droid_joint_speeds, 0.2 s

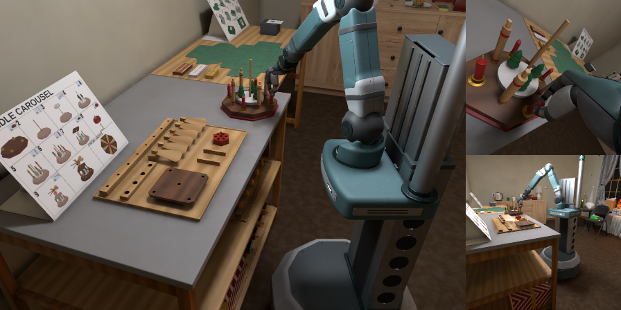R joints 67 16 120 5 1, 276 -477 845, 3 -3 -100, 37 -93 4, 2, tips 15 33 124, 16 56 126, 7 45 63. Torso joints 474. Base. Camera 423 937 1486, 1 -83 -56, -100 -1 -1

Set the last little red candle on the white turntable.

[0.00, -0.01, 0.00, 0.01, 0.00, 1.00, -0.001, -0.033, 0.010, -0.003, 0.033, 0.010, 0.000, 0.000, 0.000, 0.000, 0.000, 0.000, 0.00]
